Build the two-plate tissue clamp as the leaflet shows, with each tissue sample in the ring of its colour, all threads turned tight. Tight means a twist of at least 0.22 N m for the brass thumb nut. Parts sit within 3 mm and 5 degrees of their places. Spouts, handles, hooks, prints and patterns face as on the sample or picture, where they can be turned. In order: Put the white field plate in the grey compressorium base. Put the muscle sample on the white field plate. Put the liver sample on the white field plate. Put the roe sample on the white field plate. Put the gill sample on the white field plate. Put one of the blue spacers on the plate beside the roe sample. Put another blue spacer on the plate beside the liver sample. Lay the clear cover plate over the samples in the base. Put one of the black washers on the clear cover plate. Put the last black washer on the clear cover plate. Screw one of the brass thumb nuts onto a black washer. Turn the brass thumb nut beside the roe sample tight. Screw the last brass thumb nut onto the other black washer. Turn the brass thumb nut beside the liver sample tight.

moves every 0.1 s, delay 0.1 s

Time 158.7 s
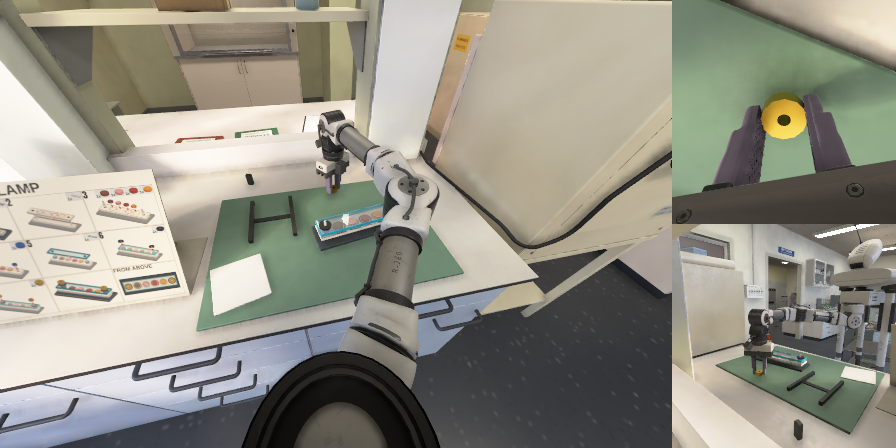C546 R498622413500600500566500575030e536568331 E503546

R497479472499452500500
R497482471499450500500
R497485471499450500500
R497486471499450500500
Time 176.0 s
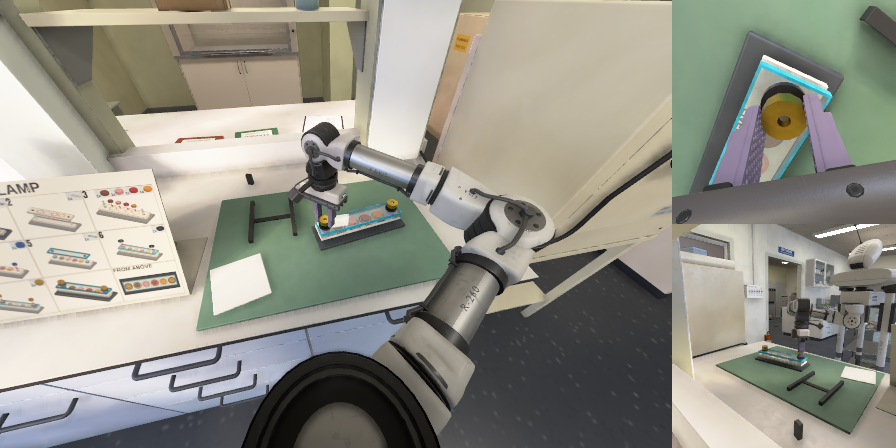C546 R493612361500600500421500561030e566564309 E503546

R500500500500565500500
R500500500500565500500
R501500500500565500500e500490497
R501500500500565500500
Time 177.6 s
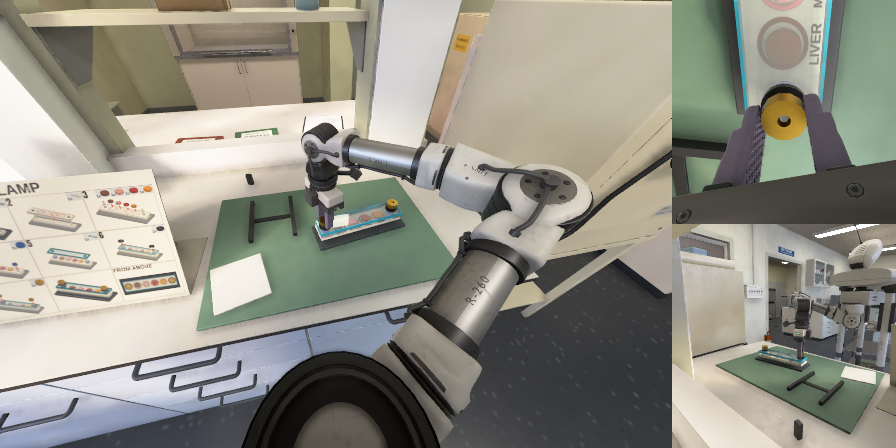C546 R493613361500600500546500411030e564550306 E503546

R500500500500560500510e496484496
R500500500500540500509
R500500500500517500500
hold
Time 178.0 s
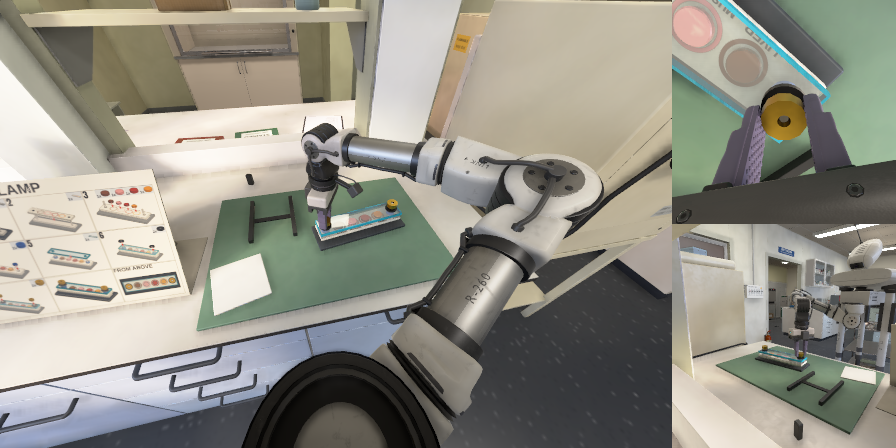C546 R493613361500600500474500403030e563545305 E503546

hold
hold
R500500500500496500500
R500500500500475500500
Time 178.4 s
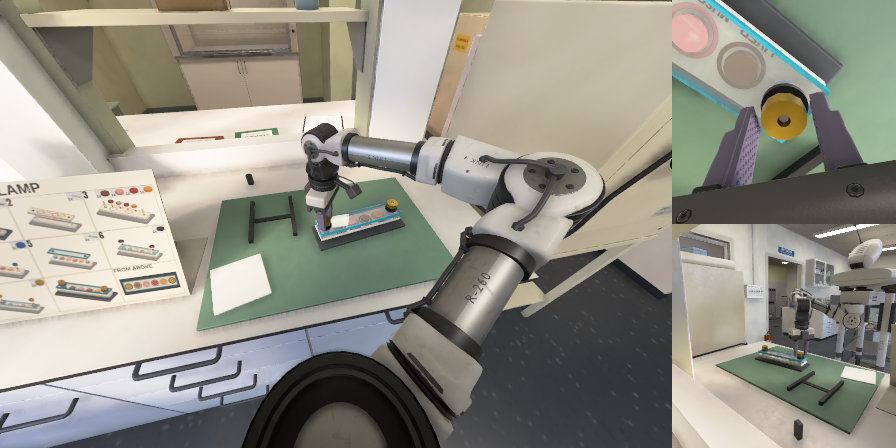C546 R493613361500600500468500405039e563545305 E503546

R500500500500452500500
R500500500500438500500
R500500500500436500500
R500500500500435500500e504521505
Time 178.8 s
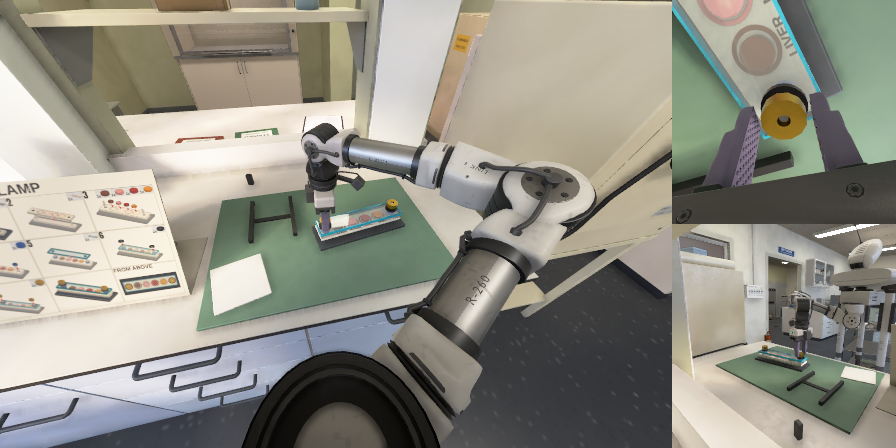C546 R493613361500600500521500402039e564550306 E503546

R500500500500435500500
R500501500500435500500
R500500500500435500500
R500500500500435500500
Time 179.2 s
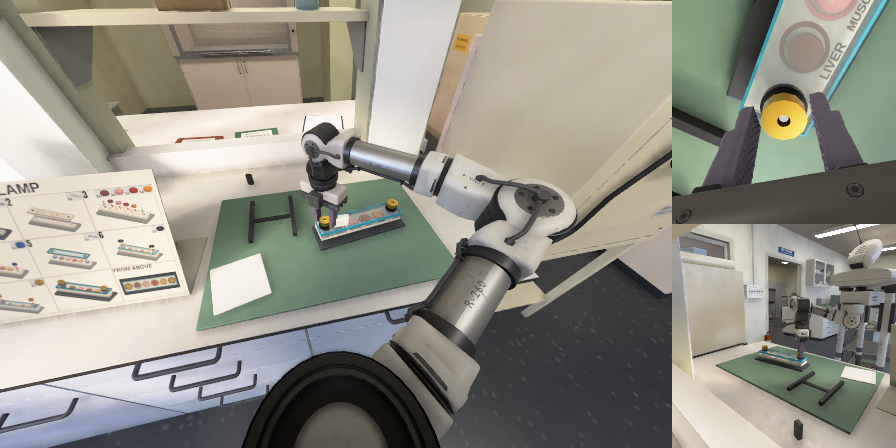C546 R493613361500600500584500445039e566557307 E503546

R500500500500436500500
R500501500500436500500
R500500500500435500500e501515503
R500500500500435500500
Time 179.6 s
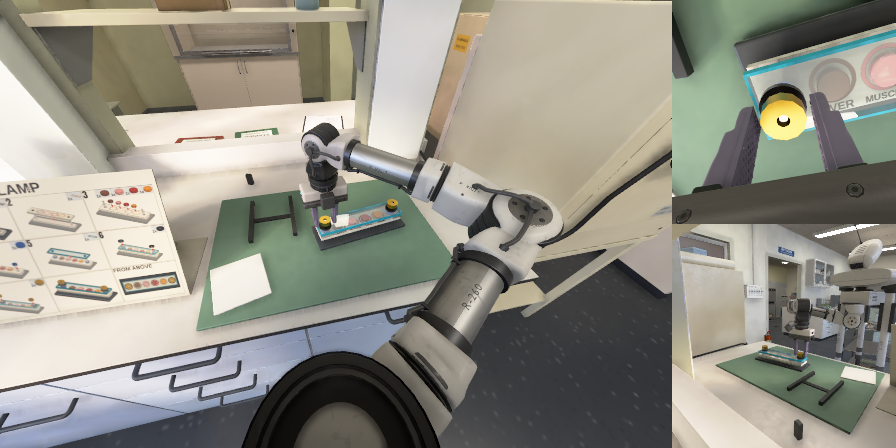C546 R493613361500600500591500541039e566562309 E503546

R500500500500435500500
R500500500500435500500
R500500500500435500500
R500500500500435500500e500500500
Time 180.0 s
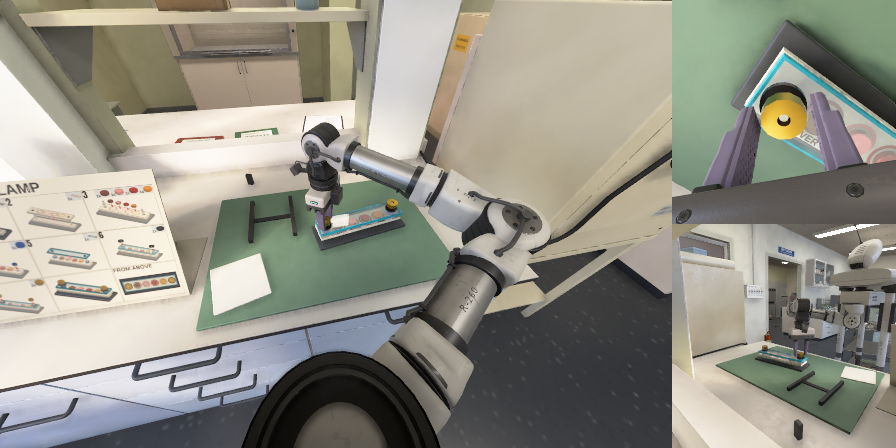C546 R493613361500600500525500597039e566567310 E503546

R499500500500435500500e501497499
R500500500500435500500
R500501500500435500500
R500501500500435500500
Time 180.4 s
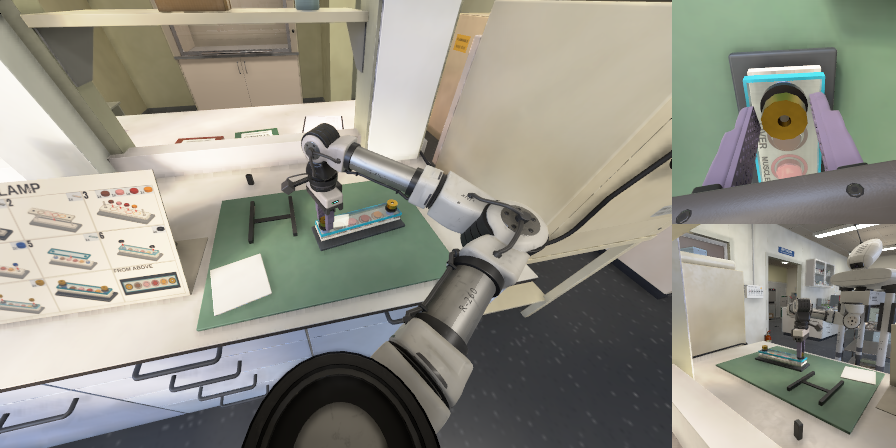C546 R493613361500600500440500580039e566568310 E503546

R500500500500435500500e499492499
R500499500500436500500
R500499500500436500500
R500500500500435500500
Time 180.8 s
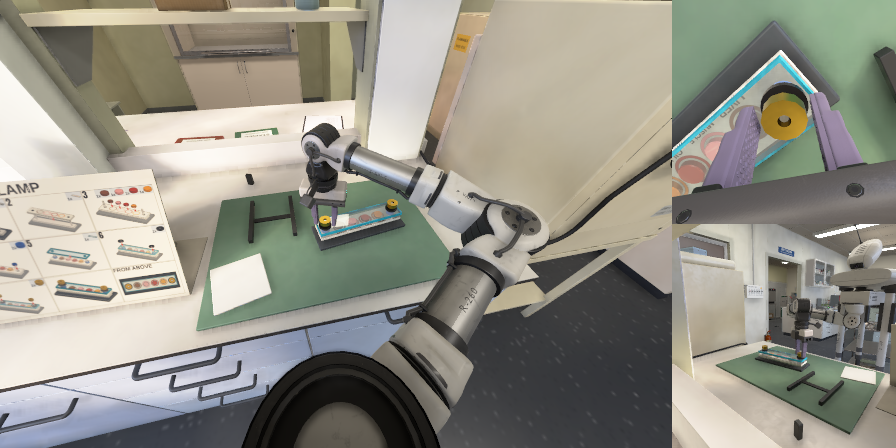C546 R493613361500600500400500503039e566567310 E503546

R500501501500439500488
R500500500500460500500
R500500500500483500500
hold
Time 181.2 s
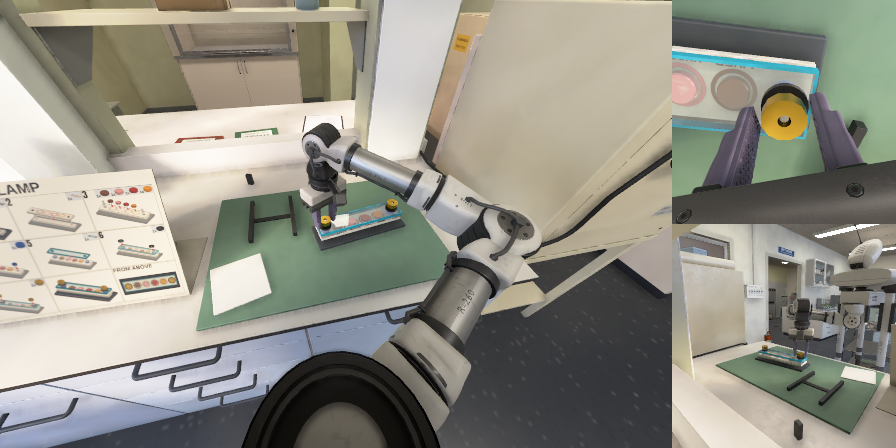C546 R493613361499600500426499432039e566571310 E503546

hold
hold
R500500500500524500490
R500500500500548500490
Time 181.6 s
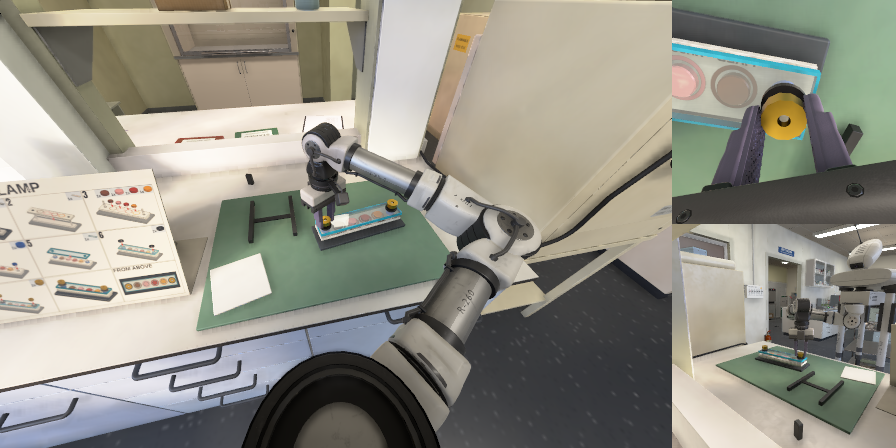C546 R493613361499600500427500431030e566571310 E503546

R500500500500562500490
R500500500500563500500
R500500500500563500500
R500500500500563500500
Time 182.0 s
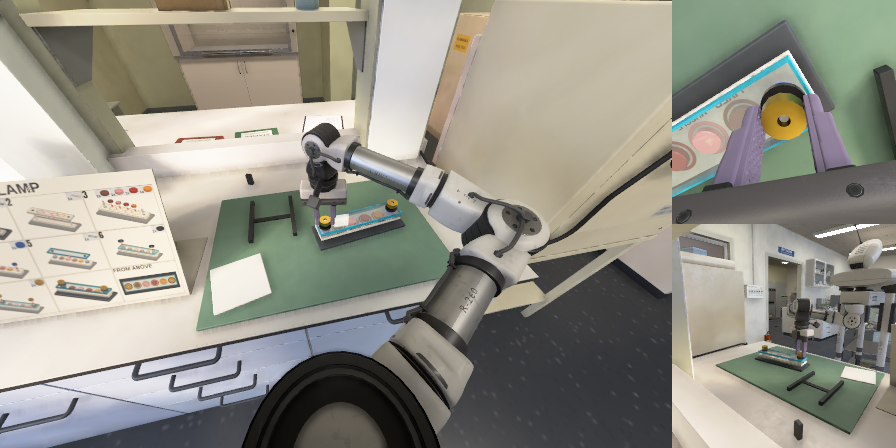C546 R493613361500600500400500507030e566567310 E503546

R500500500500563500500
R500500500500563500500
R500500500500563500500
R500500500500563500500
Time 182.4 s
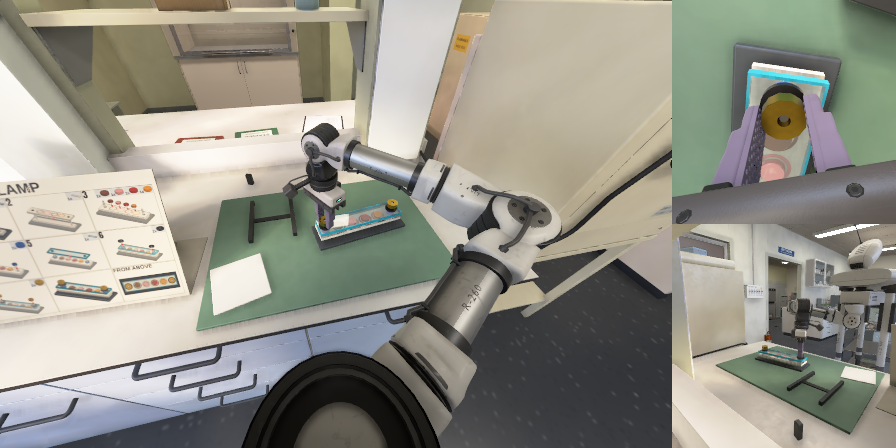C546 R493613361500600500433500574030e566562309 E503546

R500500500500564500500
R500500500500564500500
R500500500500563500500
R500500500500563500500
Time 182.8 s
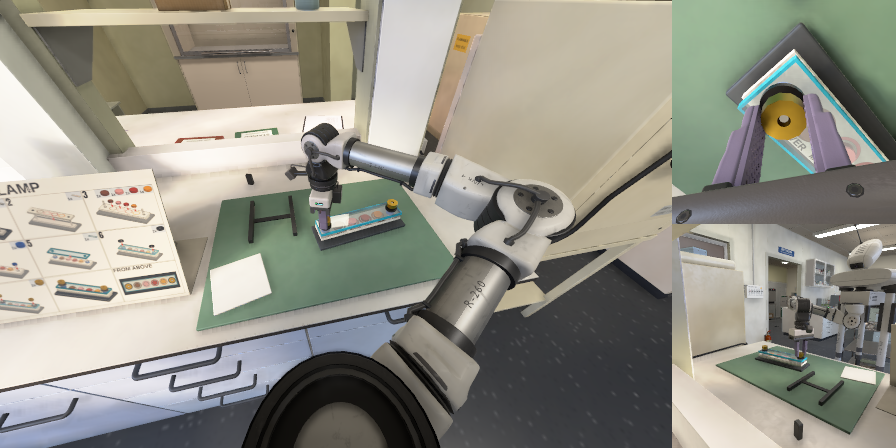C546 R493613361500600500525500597030e566557307 E503546

R500500500500563500500
R500500500500563500500
R500500500500563500500e500495498
R500500500500562500500e501500500
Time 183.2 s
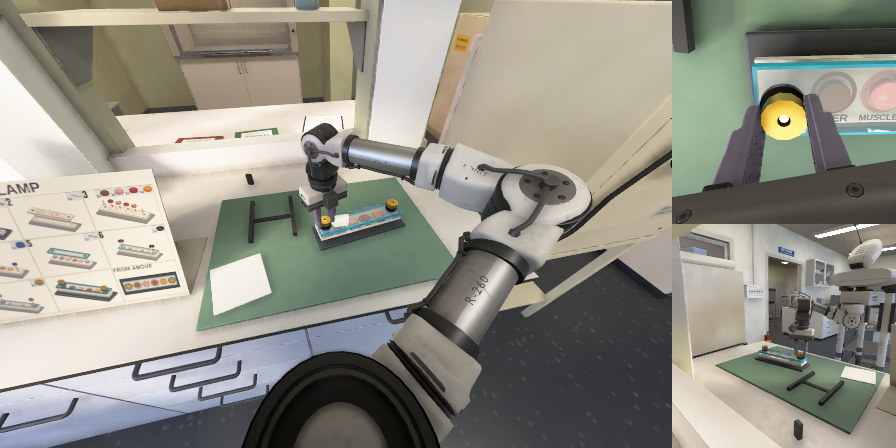C546 R493613361500600500590500544030e564550306 E503546

R500500500500554500500
R500500500500545500500e501500499
R500500500500540500500e503507500
R500500500500539500500
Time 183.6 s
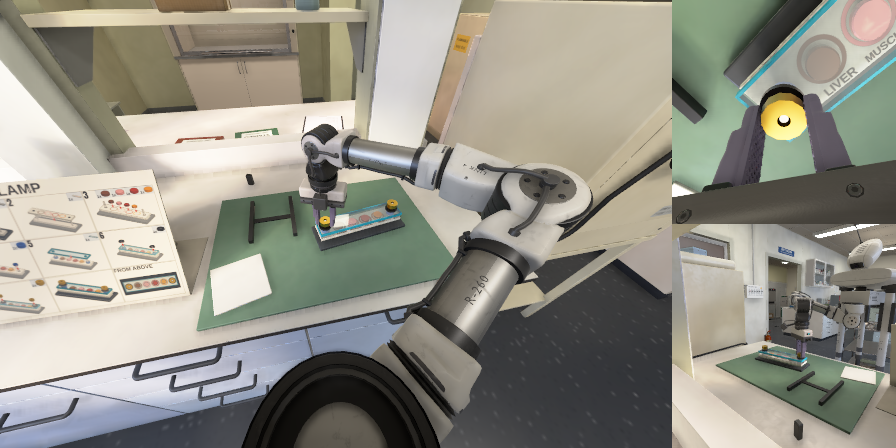C546 R493613361500600500597500475030e564549306 E503546

R500500500500539500500
R500500500500540500500e501500499
R500500500500540500500e503508501
R500500500500539500500
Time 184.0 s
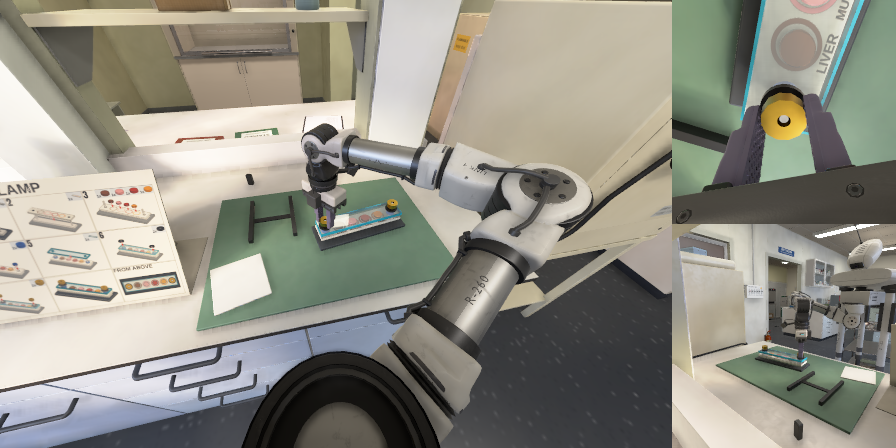C546 R493613361500600500569500428030e564549306 E503546

R500500500500539500500
R500500500500539500500
R500500500500540500500e500498499
R500500500500496500500e501502500
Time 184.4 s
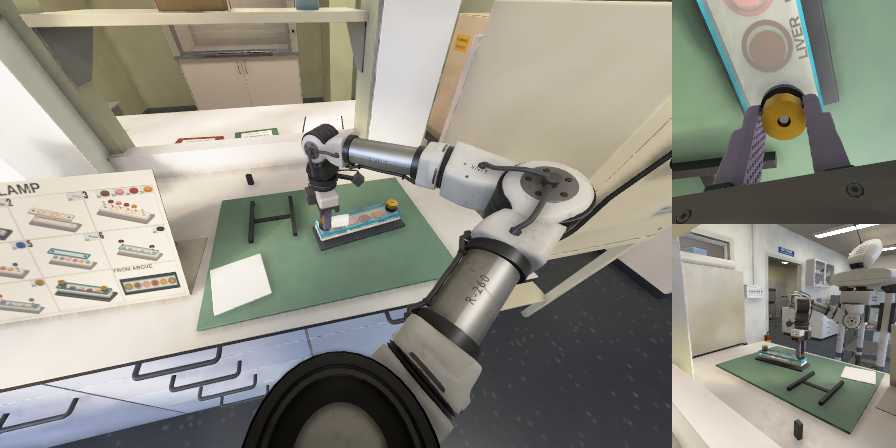C546 R493613361500600500524500403029e564549306 E503546

hold
hold
hold
hold
R500500500500505500500
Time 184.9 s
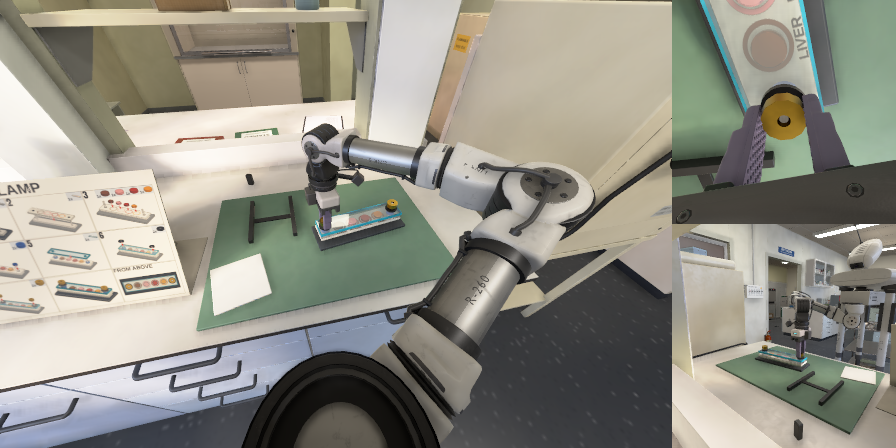C546 R493613361500600500532500405029e564549306 E503546

R500500500500511500500
R500500500500511500500
hold
hold
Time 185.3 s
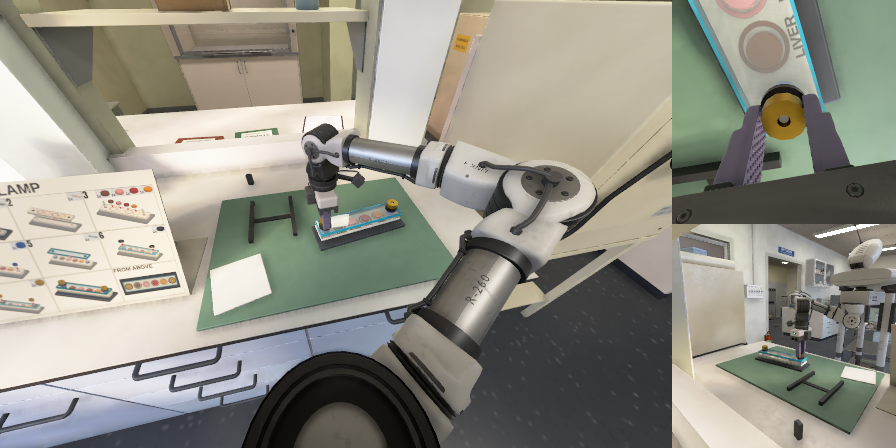C546 R493613361500600500524500403029e564548305 E503546

R500500500500502500510
hold
hold
hold
hold
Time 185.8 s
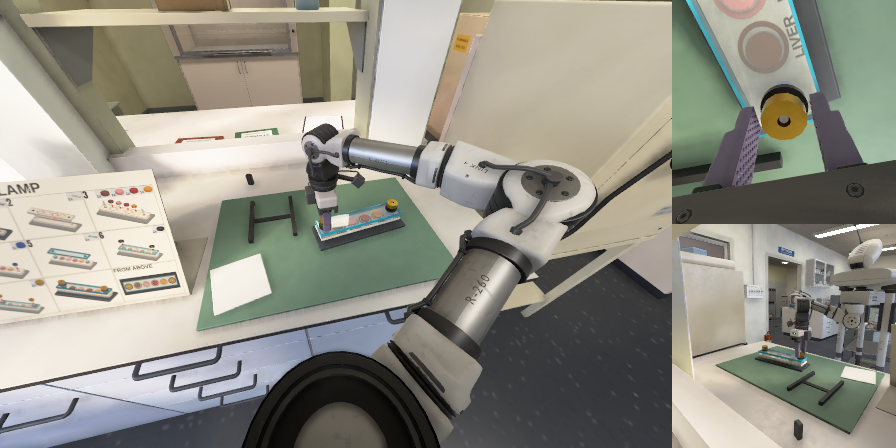C546 R493613361500600500523500403039e564548305 E503546

hold
hold
hold
R500486500e502506501
R500471500502500500500e504504498
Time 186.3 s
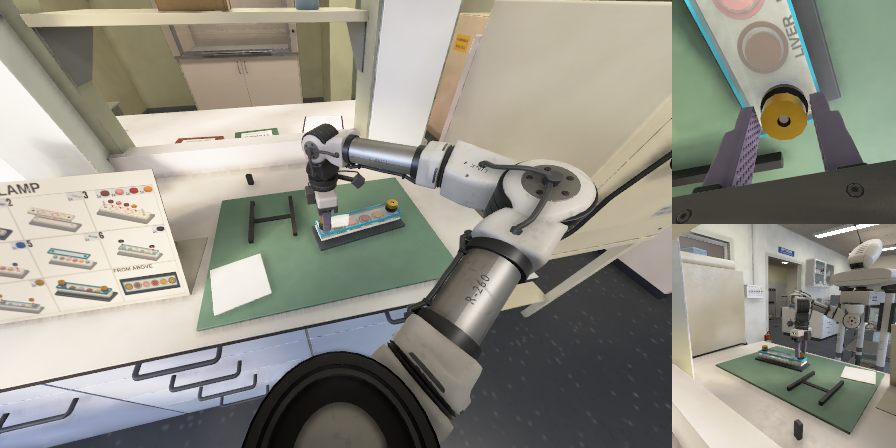C546 R493613361500600500522500402039e564548305 E503546

R500458498509500501500e507495489
R501455494515500501500e514496482
R502457487519500501500e518496475
R502463482519500502500e519494470
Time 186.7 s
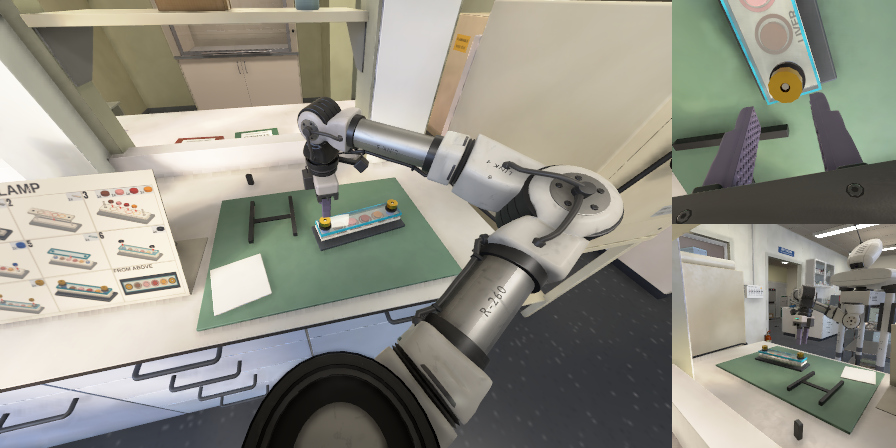C546 R493599360499599510522510403039e567548302 E503546

R502467476519500502500e518490465
R502470472518500502500e518491463
R502475472516500501500e515494467
R502481477512500501500
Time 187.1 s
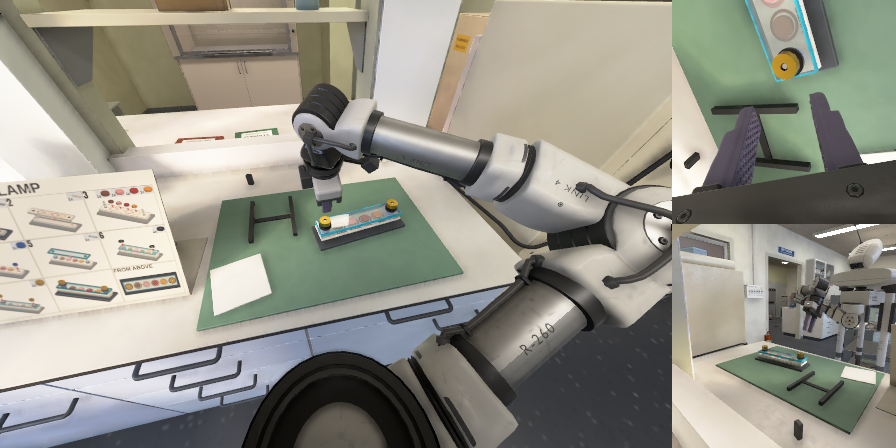C546 R494584350496592539522539410039e575545288 E503546

R501489487
R500496495502500500500
hold
hold
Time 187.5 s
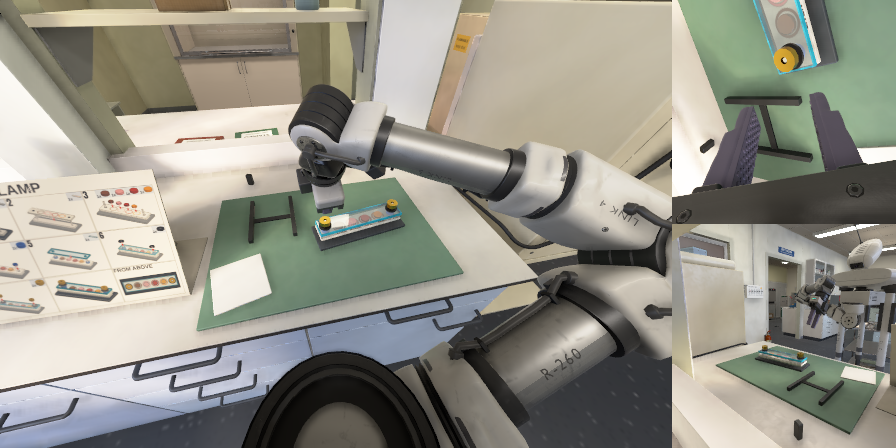C546 R494580345496588547521546414039e578544281 E503546

hold
hold
hold
hold
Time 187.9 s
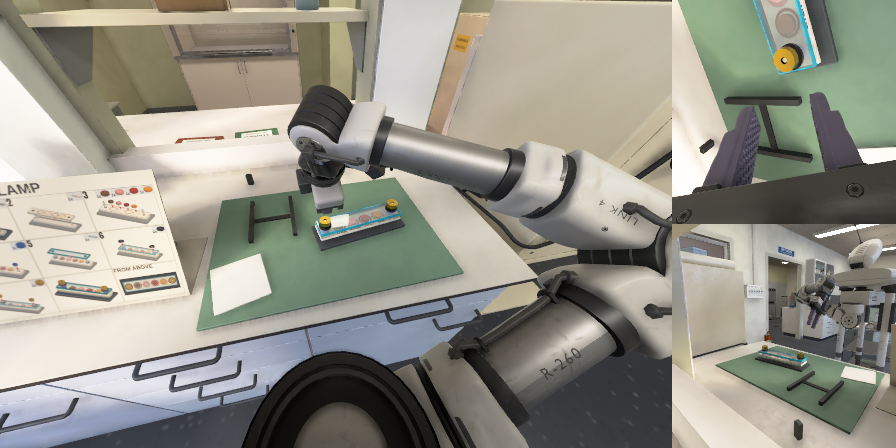C546 R494580345496588547522546414039e578544281 E503546

hold
hold
hold
